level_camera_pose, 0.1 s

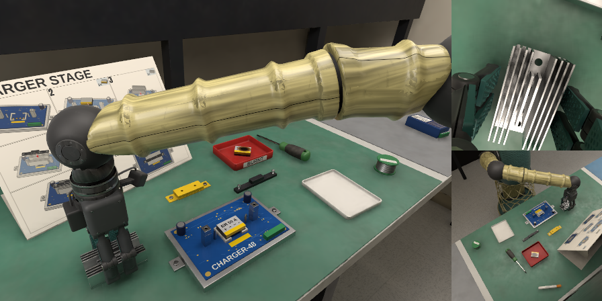R -186 413 336, -1 100 0, 59 0 -81, 66. Base. Camera 440, 1 51 86, 100 -3 0
R453603334499600500559500419066 B500500500

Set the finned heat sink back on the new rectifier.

R453603334499600500559500419026
